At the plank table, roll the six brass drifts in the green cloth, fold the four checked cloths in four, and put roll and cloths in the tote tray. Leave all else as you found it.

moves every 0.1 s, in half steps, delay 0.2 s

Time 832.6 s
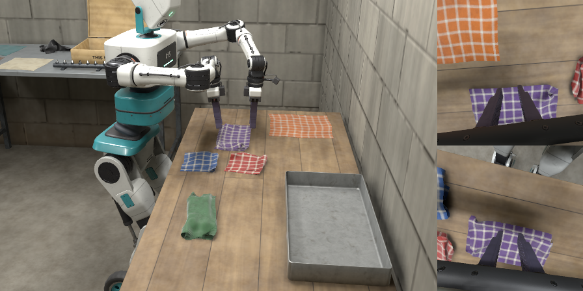C525 R500708756515599499504501600036e482633682 L535708756497600501496501400036e518623826

R500500500 L500500500500500500500
hold
R500502502 L498502500500500500497
R502516500 L494516501500500500497
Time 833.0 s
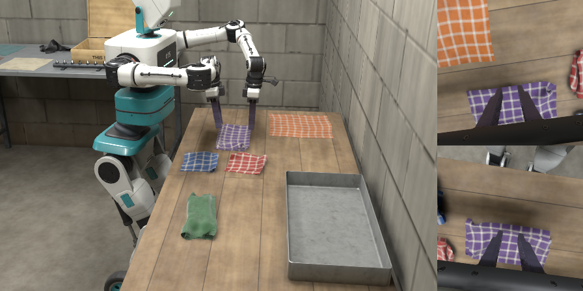C525 R501708757516599498510500600036e483634684 L534708754496600500491500400036e518623825

R506530499 L490530501
R508536497500500502500 L488536499
R508534499 L486536500500500500497
R506532499 L488534501
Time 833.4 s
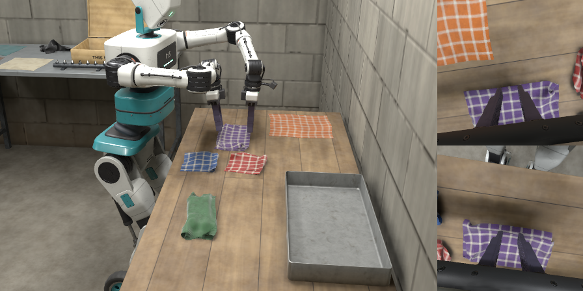C525 R501711757515599498509500600036e483636684 L533711754497600500491500400036e518625825

R504530500 L488530501
R504524498 L492524501
R504516500500500502500 L494518499
R502506500500500502497
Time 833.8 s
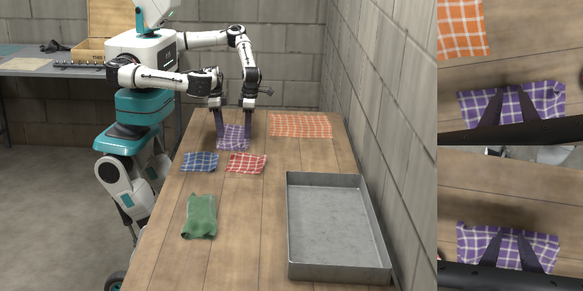C525 R502719757515599498509500600036e483640684 L530719755496600501491500400033e519628825

R500504500
hold
hold
hold
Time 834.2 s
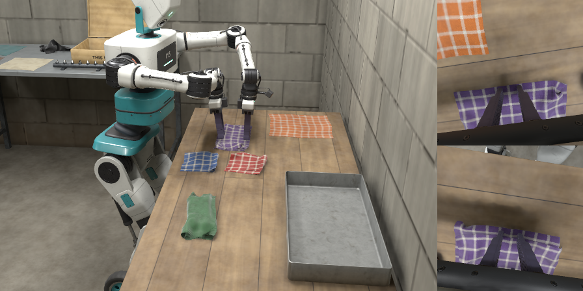C525 R503720757514599499509500600033e483641684 L529720754497600500491500400033e519629824

hold
R500504500500500500497 L498504502500500500497
R500504500500500500496
hold
R500504500500500500497 L500504500500500502496
L500504500500500502508
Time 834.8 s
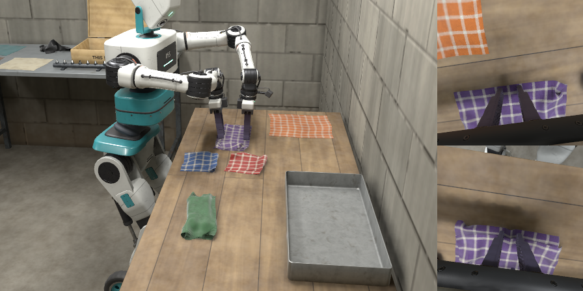C525 R503720757514599499509500600029e483641684 L529720754497600500491500400033e519629825

R500504498500500500497 L500504502500500502497
hold
R500504500500500500497
hold
